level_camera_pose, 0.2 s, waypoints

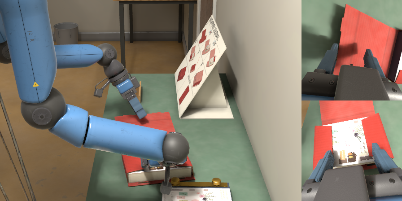R 23 736 1184, -12 63 77, 99 -1 17, 88. L -41 726 1476, 49 86 -14, 18 -25 -95, 60. Base. Camera 792, 0 42 91, 100 1 0
R506684546488563577599499517088 L490682619549586486518475405060 B500500500

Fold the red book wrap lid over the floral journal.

R505686546487564576599500516088 L491671616552581472517459411059
